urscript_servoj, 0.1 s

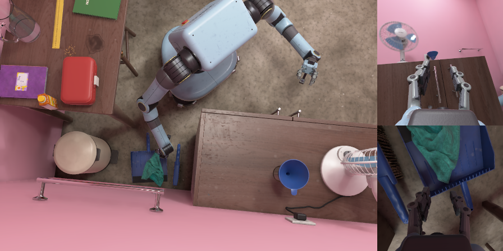R joints 13 33 68 22 -61 49, 312 -556 104, -10 -22 -97, -81 -55 21, 46. L joints 27 34 109 160 -58 -110, 532 217 716, 25 -76 60, -87 -45 -20, 48. Torso joints 13. Camera 497 -476 2055, -11 9 -99, 64 77 0
servoj([0.2250, 0.5680, 1.1810, 0.3909, -1.0580, 0.8629]) # right
rq_move(142) # right
servoj([0.4643, 0.5898, 1.9028, 2.7916, -1.0095, -1.9224]) # left
rq_move(138) # left
set_torso([0.013])

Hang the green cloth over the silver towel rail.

servoj([0.1817, 0.5756, 1.1340, 0.3828, -0.8447, 0.8352]) # right
servoj([0.4649, 0.5884, 1.9011, 2.7903, -1.0106, -1.9219]) # left
